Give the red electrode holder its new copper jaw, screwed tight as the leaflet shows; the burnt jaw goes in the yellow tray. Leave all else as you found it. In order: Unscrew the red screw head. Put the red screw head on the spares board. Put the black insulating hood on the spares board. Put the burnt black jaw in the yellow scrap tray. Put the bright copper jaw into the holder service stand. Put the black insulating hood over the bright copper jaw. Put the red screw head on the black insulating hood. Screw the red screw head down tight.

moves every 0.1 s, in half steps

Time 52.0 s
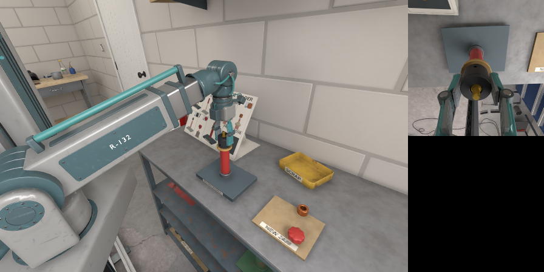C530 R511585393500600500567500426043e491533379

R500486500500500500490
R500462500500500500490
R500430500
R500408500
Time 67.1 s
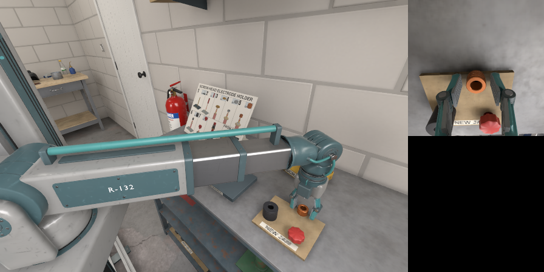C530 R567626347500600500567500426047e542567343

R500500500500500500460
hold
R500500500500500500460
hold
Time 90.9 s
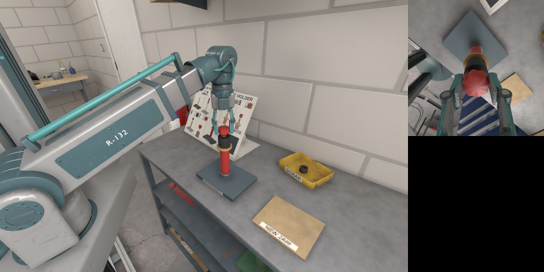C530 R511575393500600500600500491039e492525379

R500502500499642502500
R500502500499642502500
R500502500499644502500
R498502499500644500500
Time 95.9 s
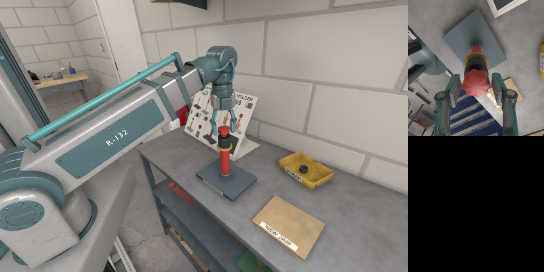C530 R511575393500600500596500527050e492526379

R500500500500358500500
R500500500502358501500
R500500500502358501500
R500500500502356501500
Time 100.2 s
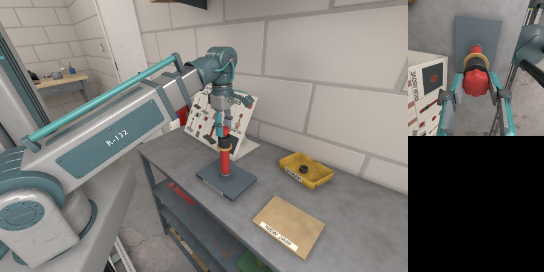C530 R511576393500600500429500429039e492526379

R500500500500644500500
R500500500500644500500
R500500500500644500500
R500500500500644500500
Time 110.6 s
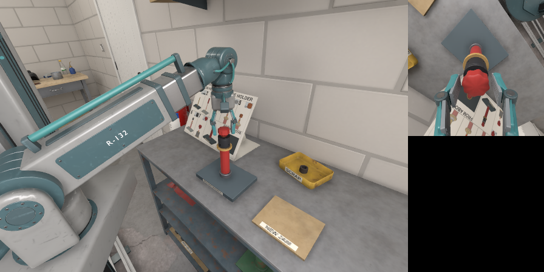C530 R511576393500600500401500488050e492526379

R500500500500358500500
R500500500500356500500
R500500500500356500500
R500500500500356500500
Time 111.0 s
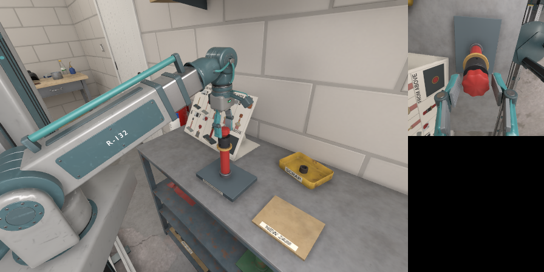C530 R511576393500600500441500419050e492526379

R500500500500358500500
R500500500500358500500
R500500500500358500500
R500500500500356500500
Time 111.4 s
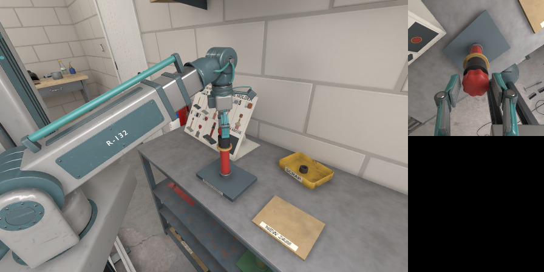C530 R511576393500600500519500402050e492526379

R500500500500356500500
R500500500500356500500
R500500500500358500500
R500500500500358500500
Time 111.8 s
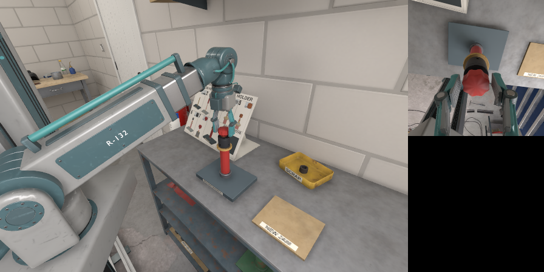C530 R511576393500600500585500447050e492526379

R500500500500358500500
R500500500500356500500
R500500500500356500500
R500500500500356500500
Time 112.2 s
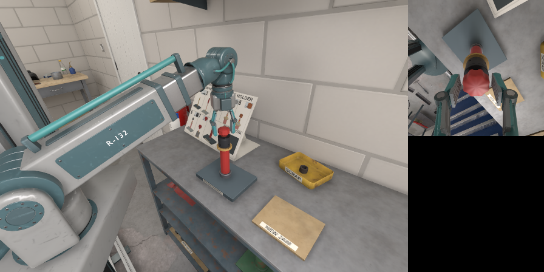C530 R511576393500600500596500527050e492526379

R500500500500358500500
R500500500500358500500
R500500500500358500500
R500500500500356500500
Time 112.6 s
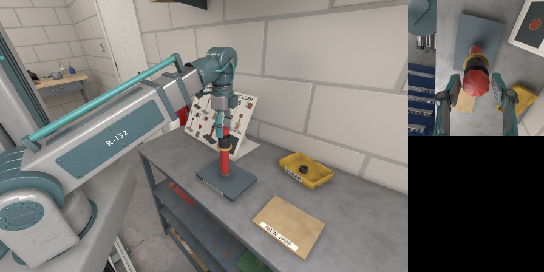C530 R511576393500600500546500589050e492526379

R500500500500356500500
R500500500500356500500
R500500500502382501500
R500500500502426501500
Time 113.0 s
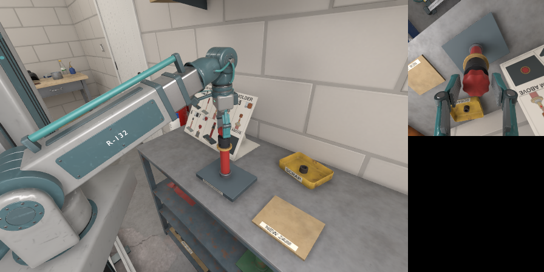C530 R511576393500600500472500596050e492526379

hold
hold
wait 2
R500500500500500500460
R500500500500500500460
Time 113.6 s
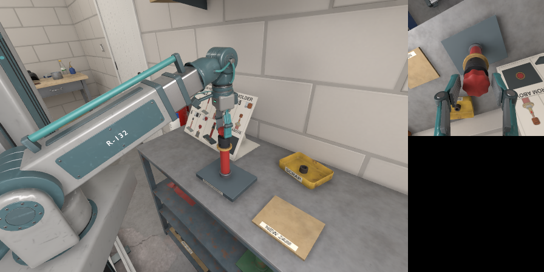C530 R511576393499600500464500593050e492526379

R500500500500500500460
hold
R500500500500500500460
R500500500500500500490
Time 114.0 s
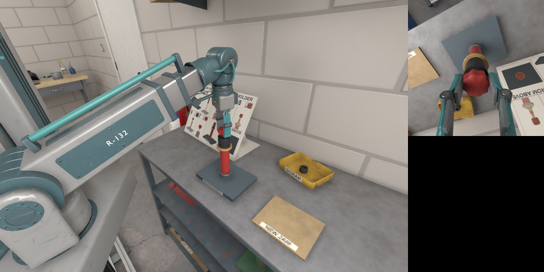C530 R511576393499600500464500593039e492526379

R500500500500508500490
R500500500500546500490
R500500500500590500500
R500502500498624499500
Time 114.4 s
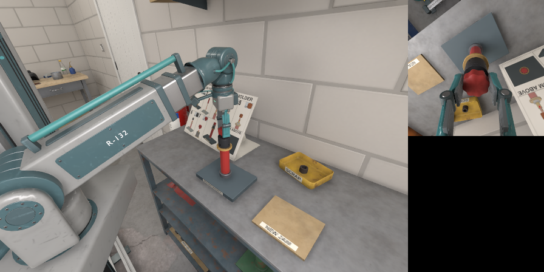C530 R511576393500600500484500599039e492526379

R500502500498638499500
R500502500498642499500
R500502500498642499500
R500502500500642500500
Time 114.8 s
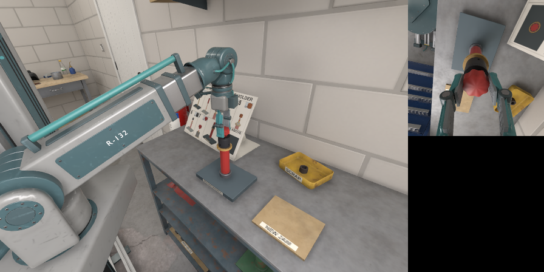C530 R511576393500600500560500580039e492526379

R500502500500644500500
R500502500499644502500
R500502500499644502500
R500502500499642502500
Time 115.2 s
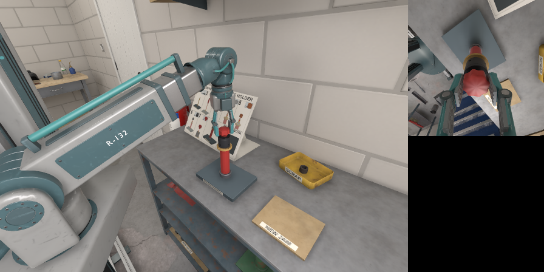C530 R511576393500600500599500510039e492526379

R498502499499642502500
R498502499499644502500
R498502499499644502500
R498502499499644502500
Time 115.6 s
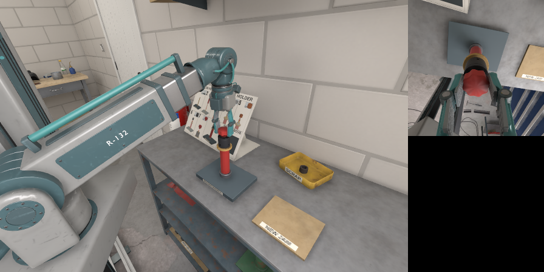C530 R511576393500600500582500442039e491526379

R498502499502642501500
R498502499502642501500
R498502499502644501500
R498502499502644501500
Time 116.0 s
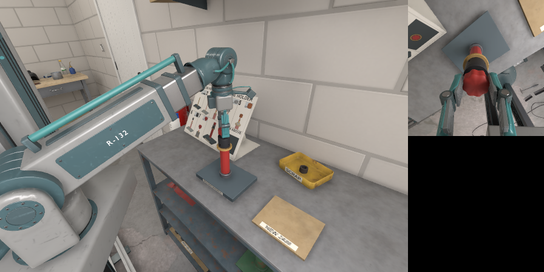C530 R511576393500600500503500400039e492526379

R498502499502644501500
R498502499502642501500
R498502499502642501500
R498502499502644501500
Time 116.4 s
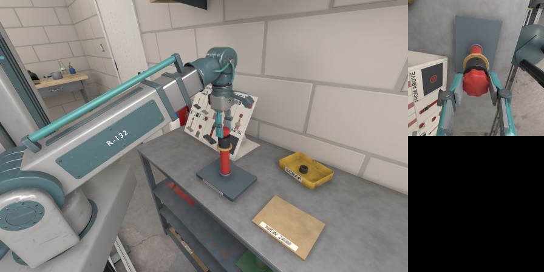C530 R511576393500600499429500429039e492526379

R498502499502644501500
R500502500500644500500
R500502500500642500500
R500502500500644500500
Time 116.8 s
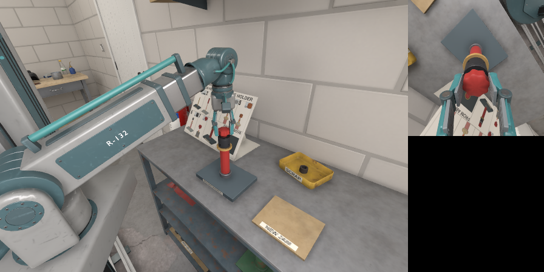C530 R511576393500600500400500504039e492526379

R500502500500636500500
R500502500500598500500
hold
R500502500500518500500
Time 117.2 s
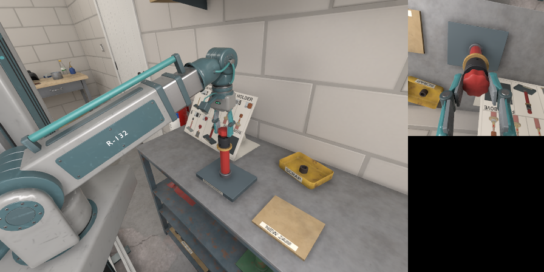C530 R511576393500600500421500561039e492526379

hold
hold
hold
R500502500500500500511
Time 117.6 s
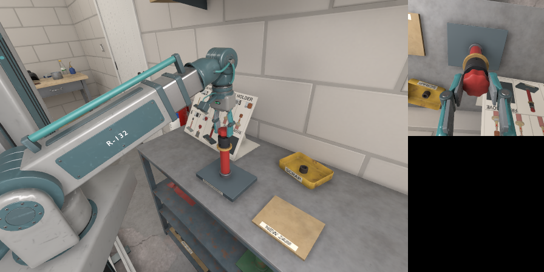C530 R511576393500600500422500563039e492526379

hold
hold
hold
R500498500500474500500
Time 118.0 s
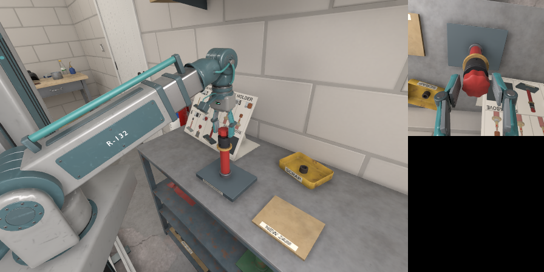C530 R511577393500600500422500563050e492527379

R500498500500430500500
R500498500500390500500
R500500500500368500500
R500500500501360498500
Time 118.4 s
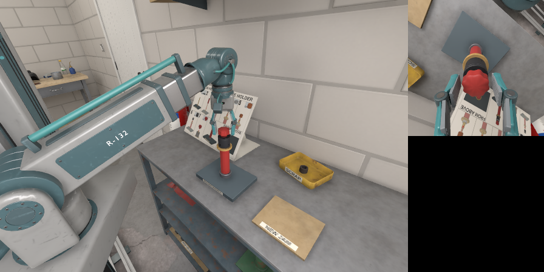C530 R511576393500600500400500509050e492526379

R500500500501358498500
R500500500500356500500
R500500500500356500500
R500500500500356500500
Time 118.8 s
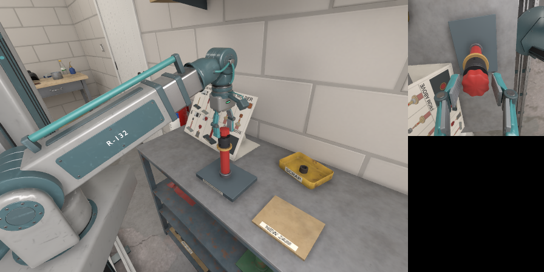C530 R511576393500600500426500433050e492526379

R500500500500358500500
R500500500500358500500
R500500500500358500500
R500500500500356500500
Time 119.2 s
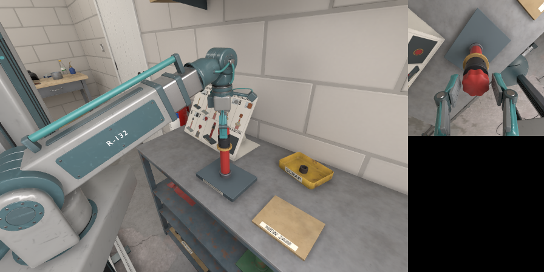C530 R511576393500600500499500400050e492526379

R500500500500356500500
R500500500500382500500
R500500500500426500500
hold
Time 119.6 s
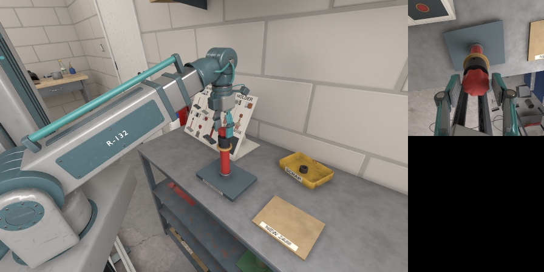C530 R511576393500600500557500418050e492526379

R500500500500490500500
hold
hold
R500500500500500500460
R500500500500500500460
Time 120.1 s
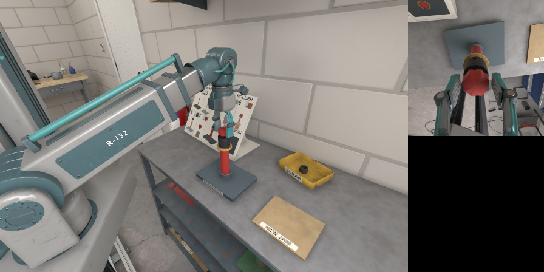C530 R511576393500600500559500419050e492526379

R500500500500500500460
R500500500500500500460
R500500500500500500460
hold
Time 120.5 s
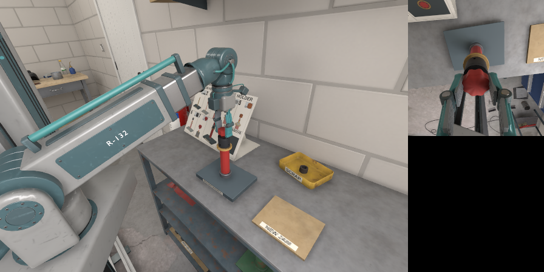C530 R511576393500600500559500419039e492526379

R500500500500508500500
R500500500500544500500
R500502500500588500500
R500502500500620500500
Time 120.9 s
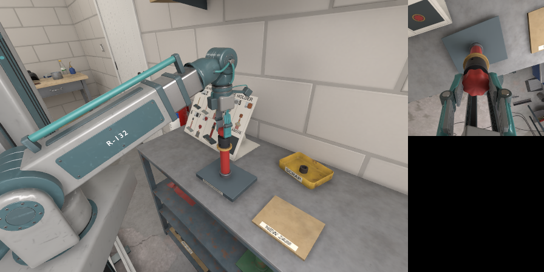C530 R511576393500600500533500406039e492526379

R500502500500634500500
R500502500500638500500
R500502500500638500500
R500502500500638500500
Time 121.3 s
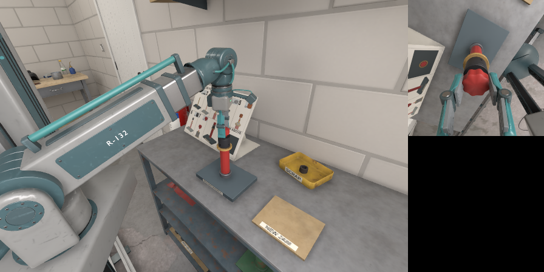C530 R511576393500600500457500410039e492526379

R500502500500638500500
R500502500500638500500
R501502498499636502500
R501502498499618502500
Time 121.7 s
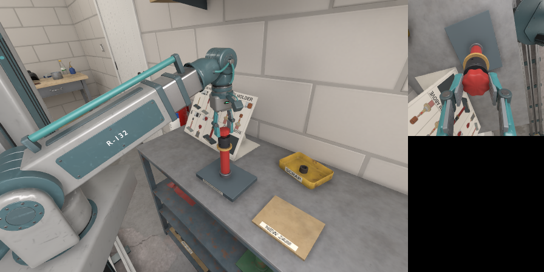C530 R511576393500600500406500467039e491526379

R501502498499596502500
R501502498500576500500
R498502499500566500500
R500502500500560500500
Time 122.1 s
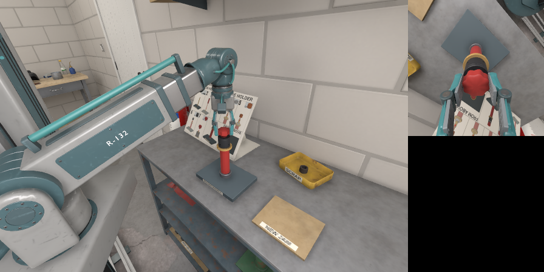C530 R511576393500600500401500511038e492526379

R500502500500554500500
R500502500500546500500
R500502500500538500500
hold
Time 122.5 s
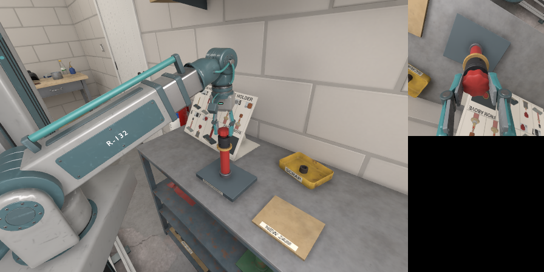C530 R511576393500600500406500535038e492526379

R500502500500514500500
hold
hold
hold
R500502500500502500534
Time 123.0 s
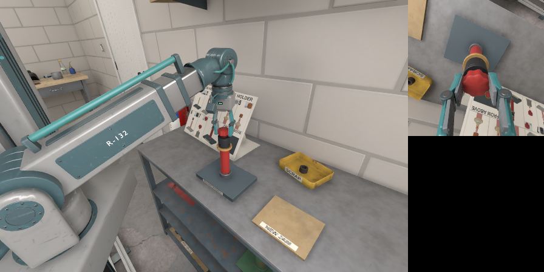C530 R511576393500600500408500538038e492526378

hold
hold
hold
hold
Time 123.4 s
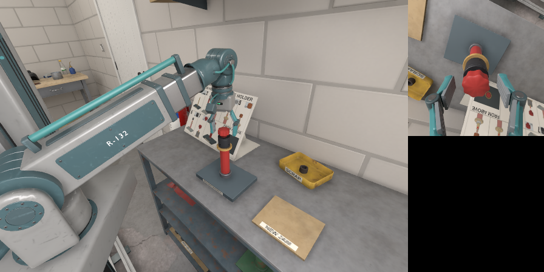C530 R511577393500600500408500539072e492527378

hold
R500496500
R500480500
R500458500
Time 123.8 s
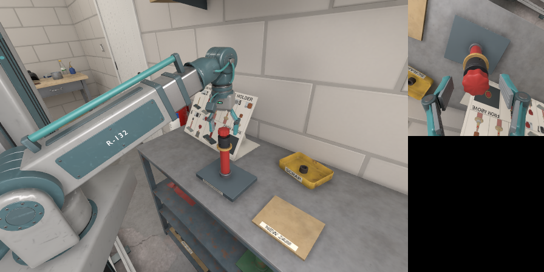C530 R511576393500600500408500539073e492526378

R503430497
R510412491
R526412473
R540424459
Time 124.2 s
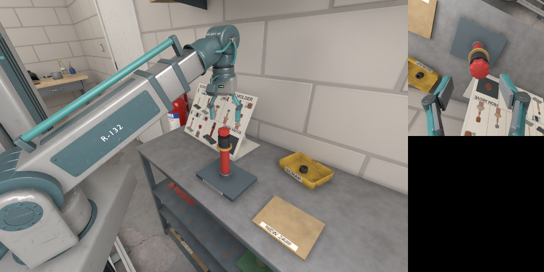C530 R513561391500600501408500539073e493515378

R544446452
R540466457
R525484470
hold
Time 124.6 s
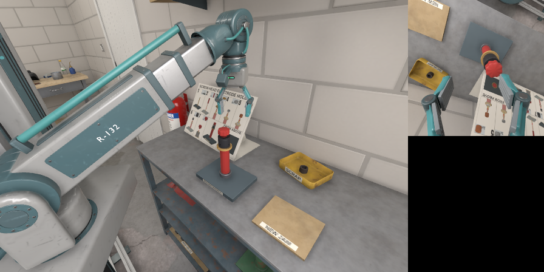C530 R519556384500600501408500539073e499509372

hold
hold
hold
hold
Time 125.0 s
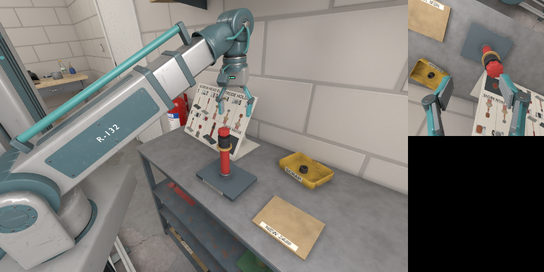C530 R519556384500600500408500539073e500509372

hold
hold
hold
hold
